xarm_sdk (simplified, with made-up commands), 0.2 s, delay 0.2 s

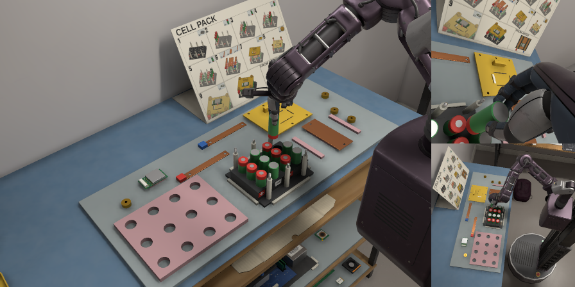R 484 -40 1035, -1 0 -100, 80 -60 -1, 19, tips 13 24 104, 19 56 105, 5 55 105, -9 35 47, -18 35 43. Base. Camera -198 542 1708, 66 -39 -65, -54 -84 -4
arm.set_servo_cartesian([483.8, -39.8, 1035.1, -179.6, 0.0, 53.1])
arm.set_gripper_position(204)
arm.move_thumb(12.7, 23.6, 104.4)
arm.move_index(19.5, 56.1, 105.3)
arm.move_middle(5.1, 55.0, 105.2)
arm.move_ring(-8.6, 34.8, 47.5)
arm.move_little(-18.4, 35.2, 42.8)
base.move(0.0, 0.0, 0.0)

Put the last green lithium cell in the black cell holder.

arm.set_servo_cartesian([497.6, -69.8, 986.8, -179.7, 0.2, 43.6])
arm.set_gripper_position(44)
arm.move_thumb(13.8, 37.6, 100.1)
arm.move_index(18.4, 48.6, 103.3)
arm.move_middle(5.0, 48.7, 103.0)
arm.move_ring(-8.8, 35.9, 46.3)
arm.move_little(-18.1, 35.4, 42.4)
base.move(-0.1, 0.1, 0.0)
